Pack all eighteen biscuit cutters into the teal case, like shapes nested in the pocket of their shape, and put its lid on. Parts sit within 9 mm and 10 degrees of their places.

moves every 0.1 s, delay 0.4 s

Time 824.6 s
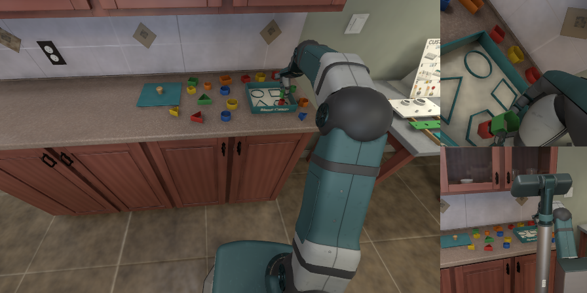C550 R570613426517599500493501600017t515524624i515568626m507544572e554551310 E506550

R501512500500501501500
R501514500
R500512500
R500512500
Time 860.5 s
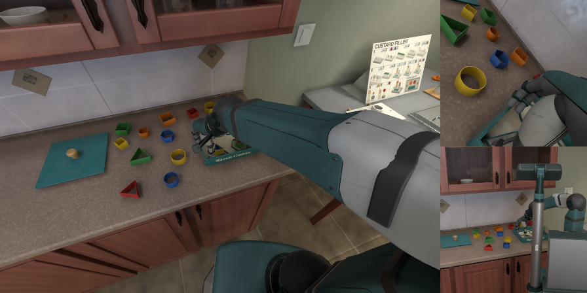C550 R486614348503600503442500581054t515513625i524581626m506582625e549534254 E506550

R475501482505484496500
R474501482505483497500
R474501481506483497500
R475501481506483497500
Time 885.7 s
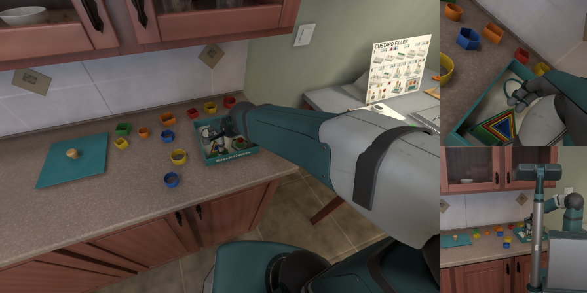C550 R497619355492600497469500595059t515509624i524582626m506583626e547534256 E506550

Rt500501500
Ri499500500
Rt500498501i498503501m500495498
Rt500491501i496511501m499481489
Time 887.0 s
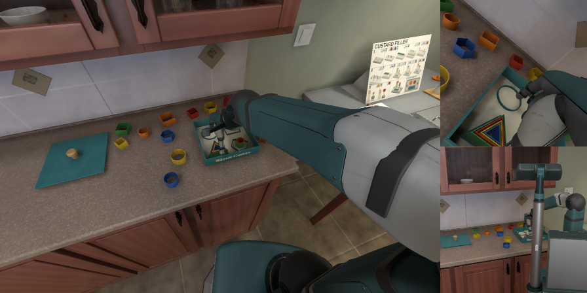C550 R497613355492600497469500595071t515489623i516606623m506544577e548534254 E506550

R531501510503496491500t500513500i500488500
R541501514504494488500t500512500i500489500
R547502516505493487500t500506500i500494500
R549502517506493487500t500505500i500495500
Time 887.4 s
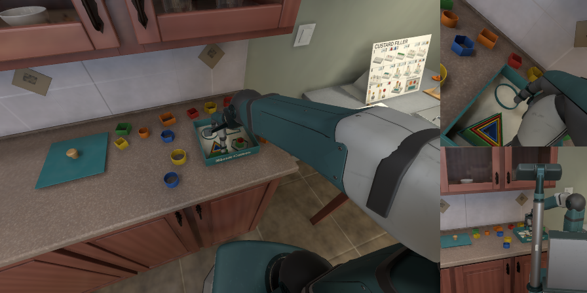C550 R499613356494600498468500595053t515500625i515593626m506544574e548534254 E506550

R550502516506494487500t500499500i500499500
R551502516506495487500t500501500i500498500m500500499
R547502515506496488500t500502500m501500500
R541503513506496489500t500502500i500498500
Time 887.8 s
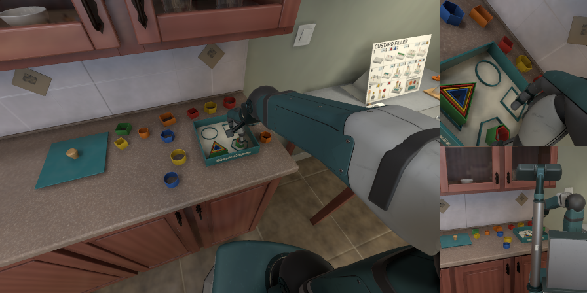C550 R516614362511599504460500592035t515512624i515581625m506544574e548534253 E506550

R530506509504498492500t500502500i500499500m500500501
R519509505502499495500t500502500i500498500m500500499
R510507502t500501500i499500500m499500500
R504503500501500499500i500501500
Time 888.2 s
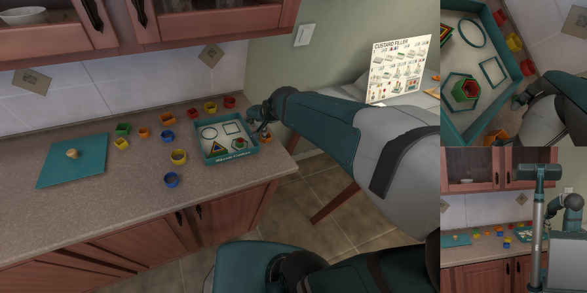C550 R534615368525596513454500589033t515513624i515579625m506544574e546534254 E506550

R502500500i500501500
hold
hold
R500500500
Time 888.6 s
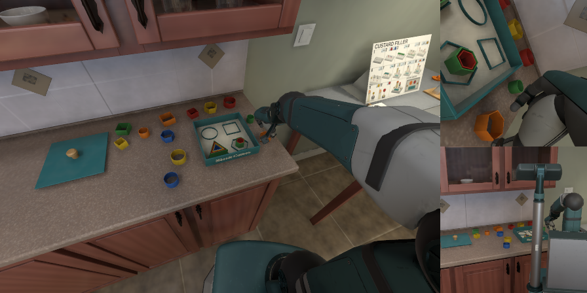C550 R543618371533593517452500588031t515515624i515578625m506543574e546534256 E506550

R500504500
R500511501
R500516501t500511500i500489500
R500518500t500502500i500498500m501500499
R500515500t500502500i500497500m501500500
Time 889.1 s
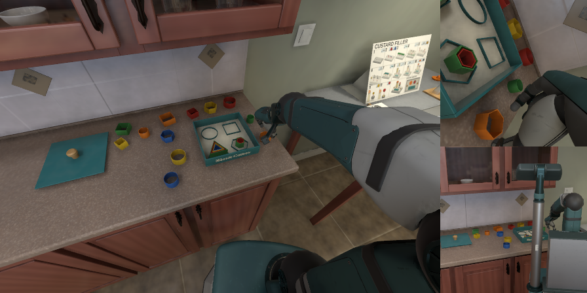C550 R543617371533593518452500588031t515515624i515579625m506543574e546534256 E506550

Rt500504500i500494500
Rt500504500i500495500m500500501
R500500499t500505500i500498500
Rt500502499i500497499m500500499
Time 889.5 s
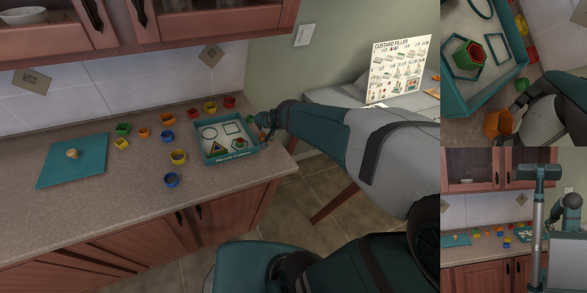C550 R543623371533593518452500588023t515520625i515573626m506543574e546534259 E506550

R500500500500501501500m500500498
R500500501499503503500
R501500501497507505500m500500498
R501500501496510508500
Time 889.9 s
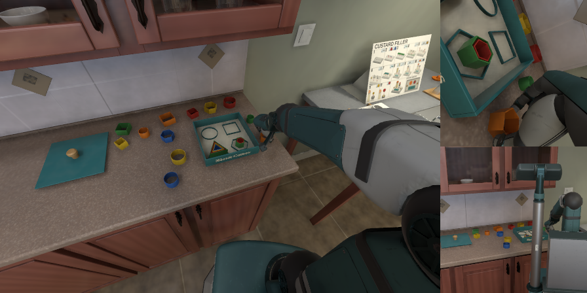C550 R543625371533593518452500588021t515521625i515572626m507543574e546534260 E506550

R501499502496512509500
R502499502497513509500
R502499501497513509500
R502499500497513509500
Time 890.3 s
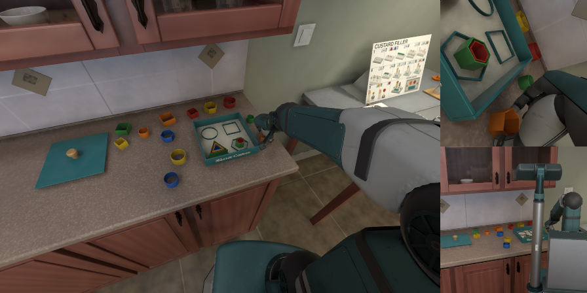C550 R543625371530594514457500590022t515520624i515571625m507543572e546534260 E506550

R502500501498514510500
R502500501499514510500
R502500500499513509500
R502500500500513509500
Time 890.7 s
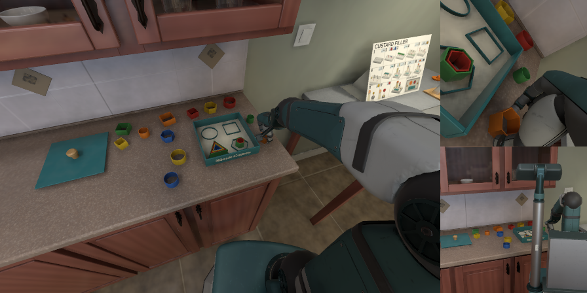C550 R543625371518598505474500597022t515520624i515571625m507543571e546534262 E506550

R503500500500514509500
R503500500500514509500
R502500500501512508500
R501499500501509506500
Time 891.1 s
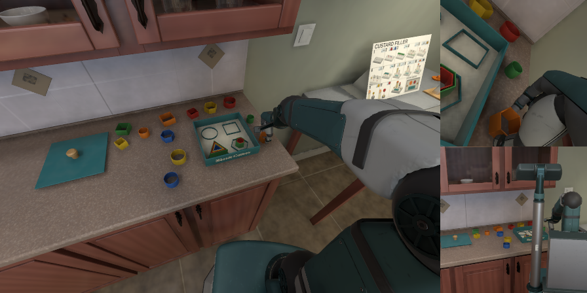C550 R543625371505600500494500600022t515520624i515571625m507543571e546534263 E506550

R501496499
R500490500500498498500
R499485500500493495500
R499483500499491493500
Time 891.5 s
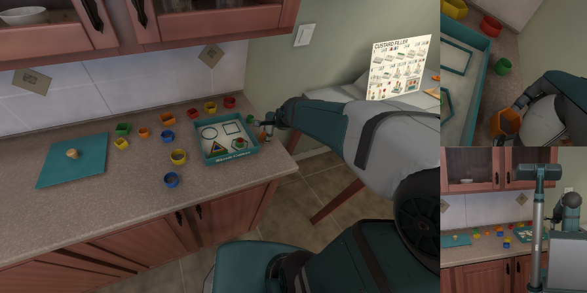C550 R543625371493600501512500599022t515520624i515571625m507543571e546534262 E506550

R499483500499490493500
R498483501499489493500
R496484500500490494500
R491487497500490495500
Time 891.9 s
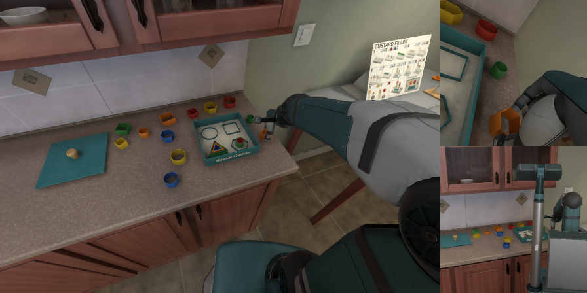C550 R543622371492600501513500599022t515520624i515571625m507543571e546534260 E506550

R482491494500490497500
R471497491500490498500
R462501488500490500500
R457501487500489500500
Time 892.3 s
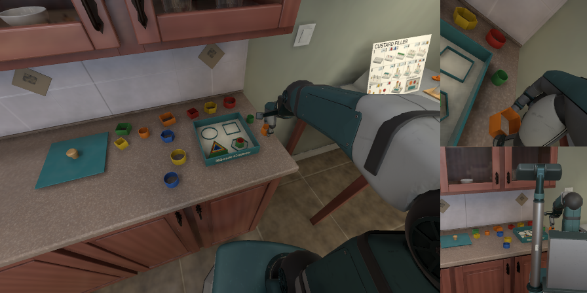C550 R543614371502600500498500600022t515520624i515571625m507543571e546534258 E506550

R459501487500489500500
R467501490500491501500
R477500493500495501500
R488500496
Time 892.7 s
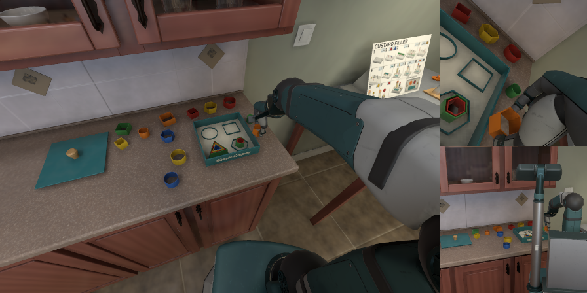C550 R532612368506600501483500599022t515520624i515571625m507543571e546534255 E506550

hold
R498500500
hold
R499500500
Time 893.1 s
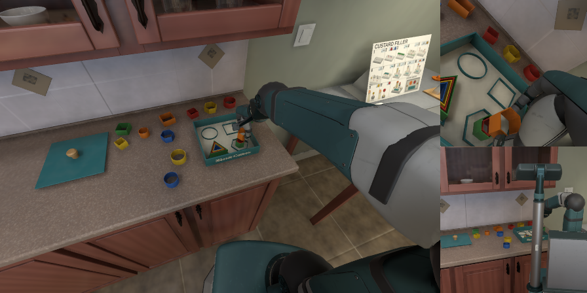C550 R519613363506600502471500596022t515520624i515571625m507543571e547534253 E506550

hold
R499500500
hold
hold
R500507500500499499500
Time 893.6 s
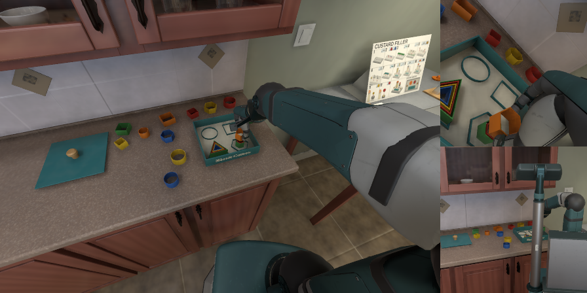C550 R518613363505600502470500596022t515520624i515571625m507543571e547534253 E506550

R501513501
R501514501
R500512500
R500512500
R500513500
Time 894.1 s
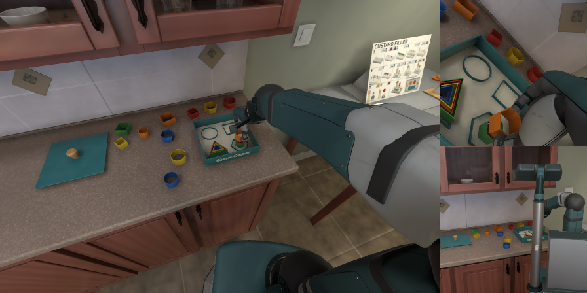C550 R518615363506600502469500595022t515520624i515571625m507543571e547534254 E506550

R500513499500501501500
R500511500t500502500i500498500
R500507500t500501500i500499500
Rt500499500i500501500
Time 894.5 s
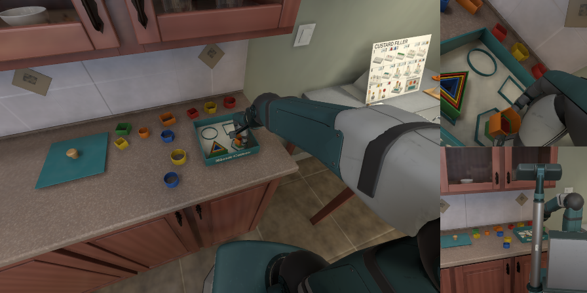C550 R518619364506600502469500595022t515520624i515571625m507543571e547534256 E506550

Rt500497500i500503500
Rt500497500i500503500
Rt500498500i500503500
Rm500500501
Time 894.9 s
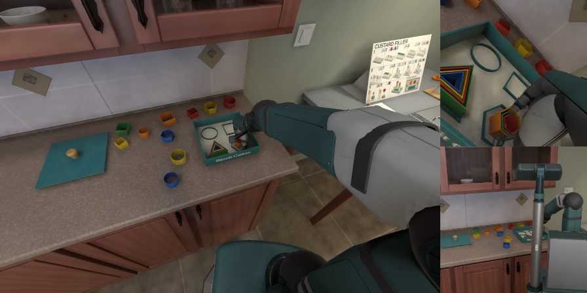C550 R518624363505600502470500595023t515520624i515571625m507543571e546534258 E506550

Ri500502500m500500502
Rm500500502
Rm500500502
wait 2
R500489500
R501478501t500501500i500499500
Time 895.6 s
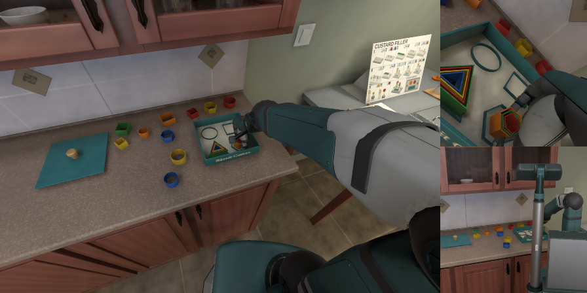C550 R518624363505600502470500595028t515517624i515576625m507543574e546534258 E506550

R503476507500502501500t501502500i501497500m500500499
R506480516499505502500t501500500i500499500m499500500
R512489529499509503500t500501500
R517497540499512504500m500500501
R520501547499514505500
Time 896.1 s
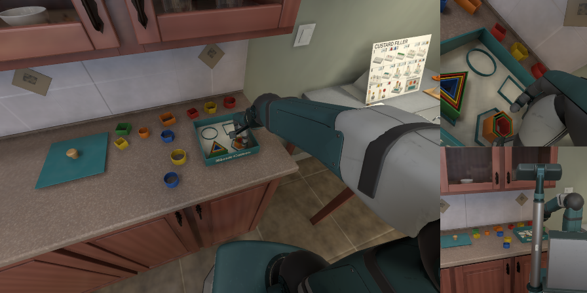C550 R518619363505600502470500595027t515517624i515576625m507543574e547534256 E506550

R522502549500515506500
R521502546501513505500
R519502540501511504500
R513505528501508503500
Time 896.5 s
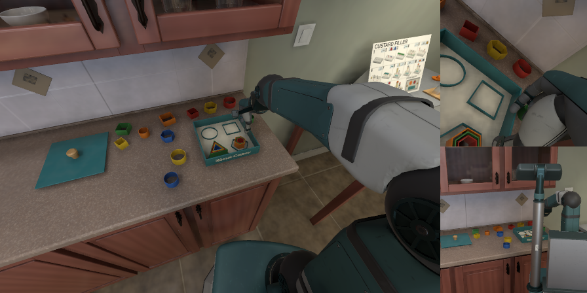C550 R523614377500600499485501599026t515518624i515575625m506543574e545534264 E506550

R508509516501505502500
R504506506
R502502502
hold
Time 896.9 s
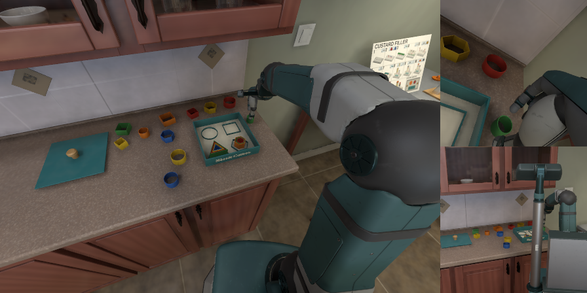C550 R530615395492600500503501600025t515519624i515575625m506543574e544537281 E506550

hold
hold
hold
R501500500
hold
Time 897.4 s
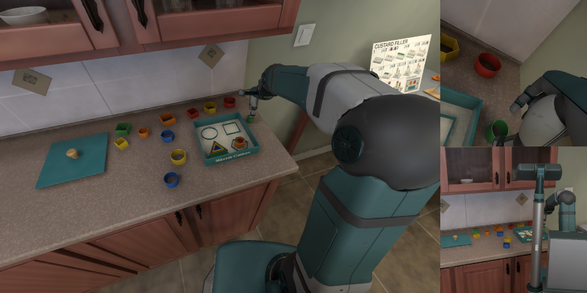C550 R532617398491600500505500600025t515519624i515575625m506543574e544538285 E506550

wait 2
R500508500
R501515500t500506500i500494500
R501519500t500501500i500498500
R500517499t500502500i500497500m500500498
R500510500t500504500i500494500m500501500
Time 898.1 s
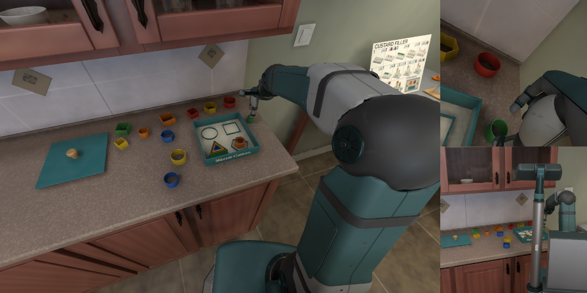C550 R532618398491600501505500600025t515519624i515575625m506543574e544538285 E506550

R500503500i500494500
Rt500504500i500494500m500500501
Rt500501500i500498500
R500498500i500497499m500500499
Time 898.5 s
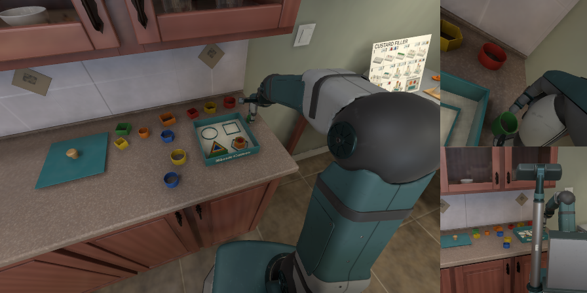C550 R532625398491600500505500600021t515521624i515572626m506543573e544539287 E506550

R500489500t500502499m500500498
R500479500m500500498
R498471499500499500500m500500498
R493471497
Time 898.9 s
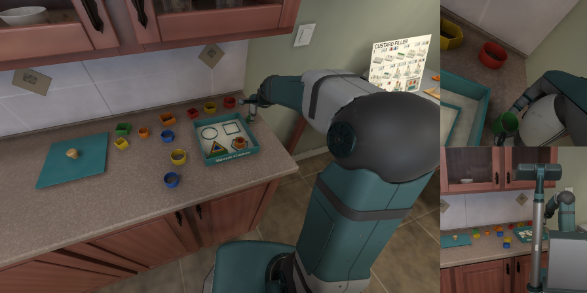C550 R532625398491600501505500600017t515524625i515568626m506544574e544539287 E506550

R483480492500496500500
R472492487500494500500
R461498482500491500500
R453500479500490500500
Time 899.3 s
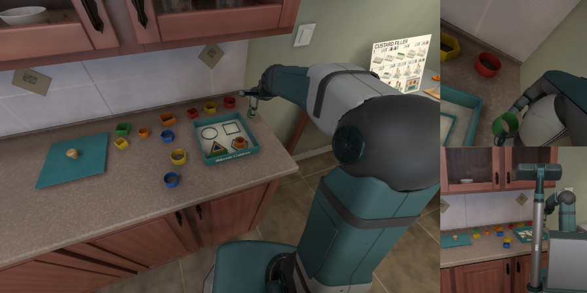C550 R531616398491600501505500600017t515523624i515567625m507544572e544538285 E506550

R450501477499489500500
R449501477499489500500
R451501478500489500500
R454501479500490500500
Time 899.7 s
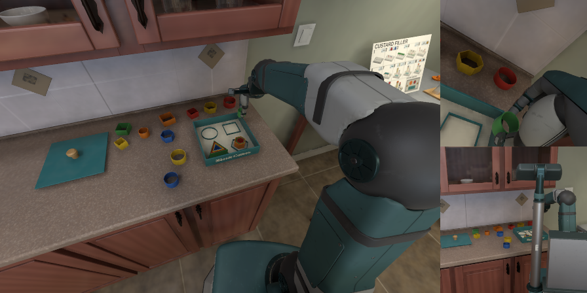C550 R519612392492600500494500600017t515523624i515567625m507544571e543537280 E506550

R462501483500492501500
R472500488500494501500
R484500493
hold
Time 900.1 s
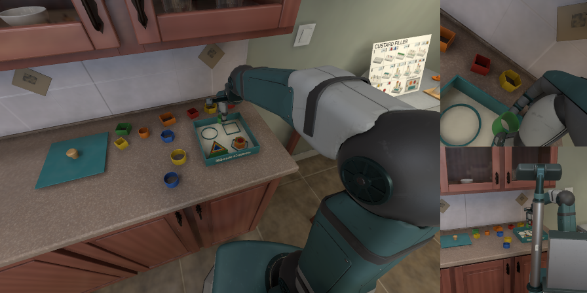C550 R499613382492600498478500598017t515523624i515567625m507544571e541536276 E506550

hold
hold
hold
hold
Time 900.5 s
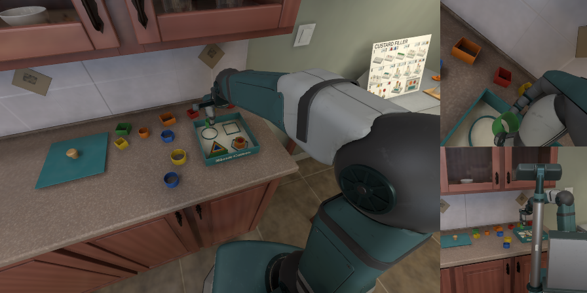C550 R490613378492600498471500596017t515523624i515567625m507544571e539536275 E506550

R500506500
R500514500
R500519500
R500520500
R501517500
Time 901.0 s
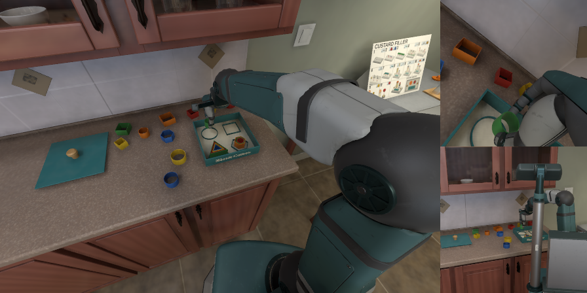C550 R489613378491600498471500596017t515523624i515567625m507544571e539536275 E506550

R501513500t500501500i501499500
R500507500i500499500
Rt500499500i500501500
Rt500497500i499503500
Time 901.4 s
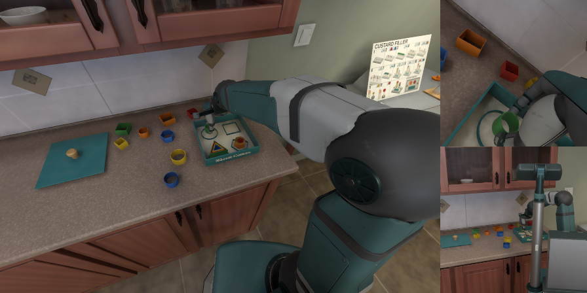C550 R489621378491600498471500596017t515523624i515567625m507544571e538536277 E506550

Rt500497500i500503500
Ri500504500
Rt500501500m500500501
Rt500501500m500500502
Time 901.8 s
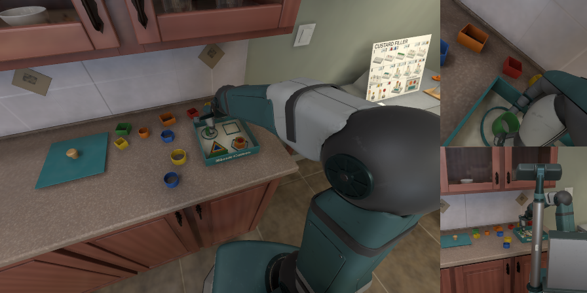C550 R489623378491600498471500596018t515522624i515568626m507544571e538537278 E506550

hold
Rm500500502
hold
hold
R500491500
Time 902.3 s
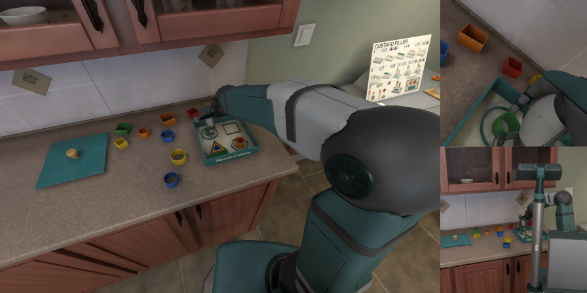C550 R489623378491600498471500596022t515521624i515572626m507544573e538537278 E506550

R500481500499500500500
R495477499
R488480498499500502500t500494500i500506500
R477488497499499503500t500490500i500509500
R467496495499498503500
R459501495499498504500
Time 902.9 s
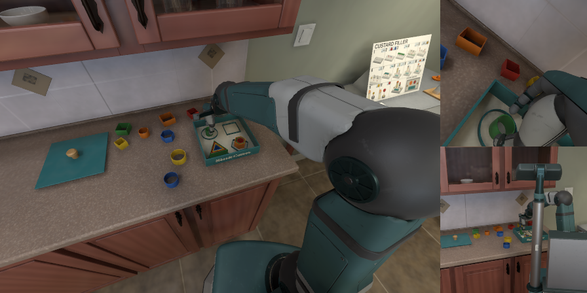C550 R489620378491600497472500596022t515521624i515573626m507544574e538536277 E506550

R453502494499498505500
R451501493499498505500
R452501493499498505500
R457501493499498505500
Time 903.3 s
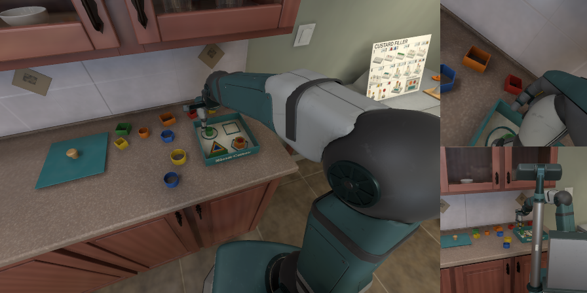C550 R480614377488599496470501595034t515513624i515580626m507544574e537537277 E506550

R464501494499499504500
R476505495499499503500
R487509497
R494507498500500501500
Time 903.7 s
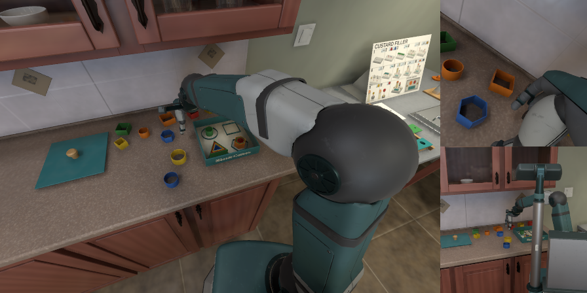C550 R460615375481598493467500594036t515512624i515581626m507544574e531539282 E506550

hold
hold
hold
R500507500
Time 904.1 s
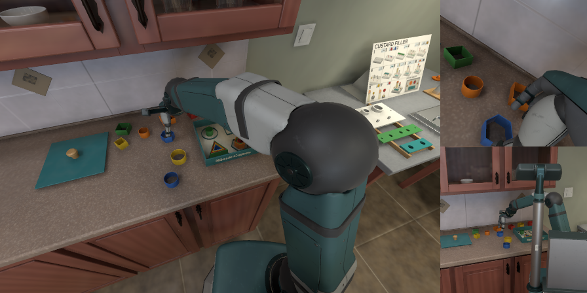C550 R450617373478597491465500594036t515512624i515581626m507544574e526540285 E506550

R500515500t500507500i500494500
R500519500i500490500
R501517500i500495500
R501510500t500504500i500495500
